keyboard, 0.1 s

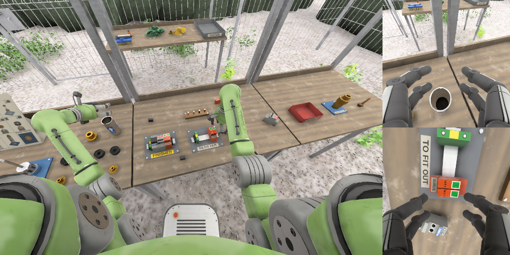R 159 616 438, -2 100 3, -36 -3 93, 65, tips 18 -41 147, 18 40 147, -18 40 147, -18 -40 147. L -466 497 481, 6 57 82, 100 1 -8, 54, tips 18 35 147, 18 -35 146, -18 -35 146, -18 35 147. Base. Head 0 54. Camera 709, 0 81 58, 100 0 0

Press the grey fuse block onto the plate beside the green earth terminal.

R> d4 r1 s1 k1 q7 z29 thumb 0 -4 0 index 0 3 0 middle 0 3 0 ring 0 -4 0 L> x1
